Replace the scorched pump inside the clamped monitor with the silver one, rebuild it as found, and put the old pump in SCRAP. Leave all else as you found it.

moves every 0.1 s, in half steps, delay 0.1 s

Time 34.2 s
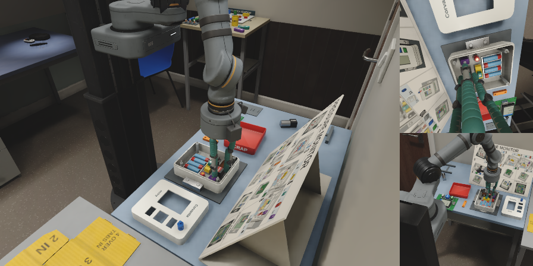C536 R512631393499600501400499505028e501509423

hold
R498488499
R499474497
R501462498
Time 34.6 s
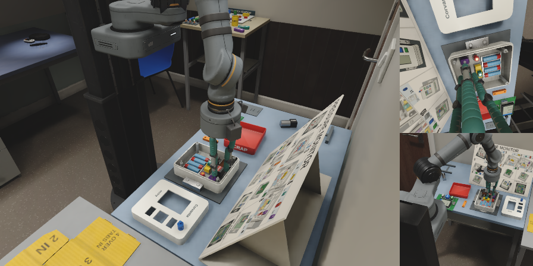C536 R512630392500600500400499505028e500509424

R501456503
R503452504
R506452510
R520464531
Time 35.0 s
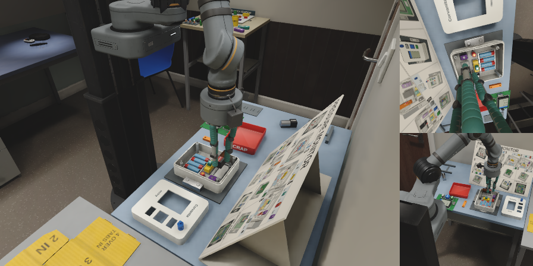C536 R512620393500600500400500505028e499502427

R534478556
R547490576
R553498586
R554500591
